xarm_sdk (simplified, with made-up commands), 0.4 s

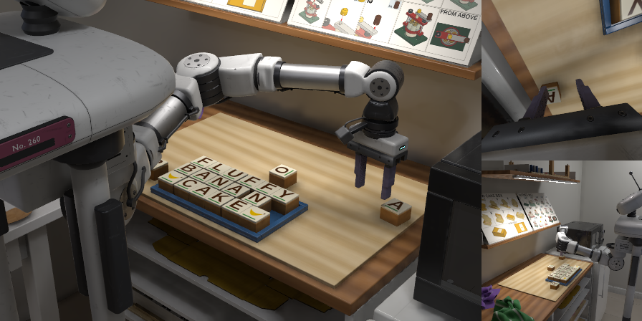R 720 -252 932, -1 1 -100, 13 99 1, 54. Base. Camera -408 -843 1624, 69 57 -45, 64 -77 0
arm.set_servo_cartesian([719.6, -252.2, 932.3, 179.7, -0.4, 172.4])
arm.set_gripper_position(418)
base.move(0.0, 0.0, 0.0)

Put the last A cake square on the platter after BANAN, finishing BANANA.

arm.set_servo_cartesian([748.1, -291.5, 917.4, 180.0, 0.2, 171.6])
base.move(-0.2, 0.0, 0.0)
